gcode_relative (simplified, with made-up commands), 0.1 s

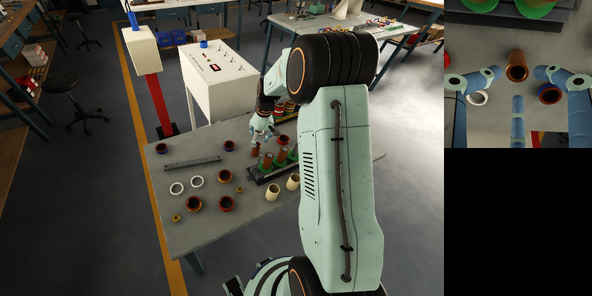R 486 -202 109, 0 1 -100, 42 91 1, 47, tips 0 -32 147, 27 16 146, -27 16 146. Base. Camera 42 178 709, 59 -27 -76, -42 -91 0

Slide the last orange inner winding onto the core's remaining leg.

G91 G1 X0.1 Y-0.1 Z-12.1 A0.0 B0.0 C0.0 S47.3
